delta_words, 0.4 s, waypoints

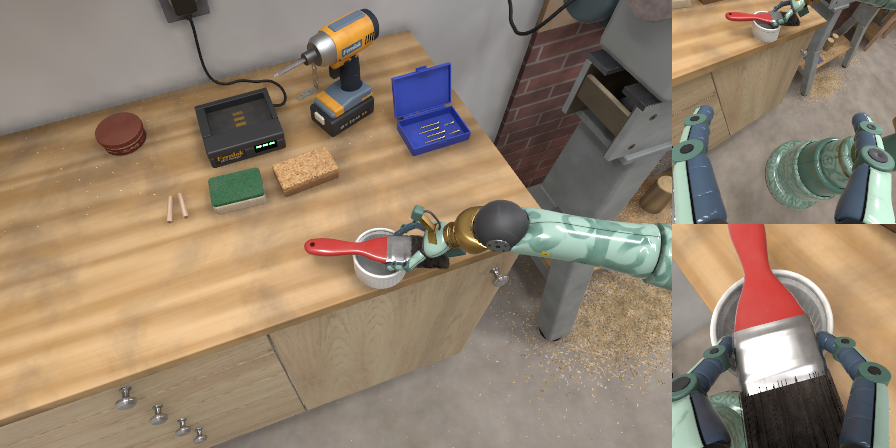R 65 614 352, -71 66 22, 30 0 95, 49, tips 0 -36 96, 0 24 96. L -110 428 -36, 44 52 74, 90 -19 -40, 83, tips 0 50 96, 0 -49 97. Camera 1571, -4 84 54, 100 5 0

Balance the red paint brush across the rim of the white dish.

R right 0 ccw 1 open 17t500497500i500512500 L right 0 tipaway 0
